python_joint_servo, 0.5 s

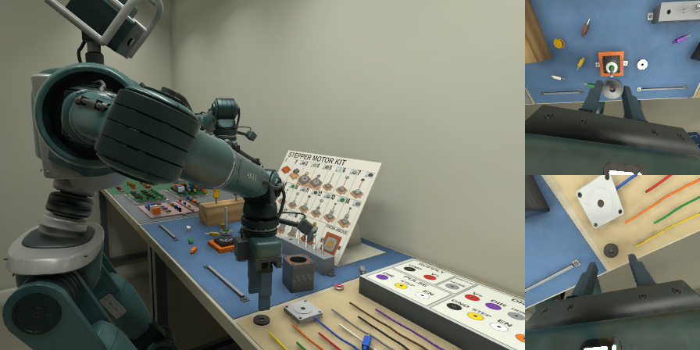R joints 82 76 -107 126 74 -72 53, 325 -313 56, -1 -1 -100, 0 -100 1, 56. L joints 81 34 -76 123 88 -101 87, 347 94 197, 1 -1 -100, -1 -100 1, 36. Torso joints 390. Base. Camera 143 -908 386, 30 94 -16, 95 -30 1
right.servo_j([1.430, 1.326, -1.865, 2.198, 1.284, -1.261, 0.919])
right.gripper.move(0.056)
left.servo_j([1.406, 0.602, -1.320, 2.154, 1.531, -1.769, 1.524])
left.gripper.move(0.036)
torso.move(0.390)
base.move(0.000, 0.000, 0.000)

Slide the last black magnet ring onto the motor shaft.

left.servo_j([1.385, 0.610, -1.335, 2.162, 1.507, -1.756, 1.535])
left.gripper.move(0.032)
